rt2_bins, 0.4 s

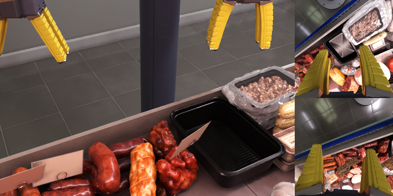R 602 -285 228, 0 0 -100, 0 100 0, 110. L 559 148 240, 0 0 -100, -2 100 0, 84. Camera 1219 -41 587, -80 0 -60, 0 100 0

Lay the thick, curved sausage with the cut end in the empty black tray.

0 122 90 128 128 128 128 0 156 63 115 121 119 160 139
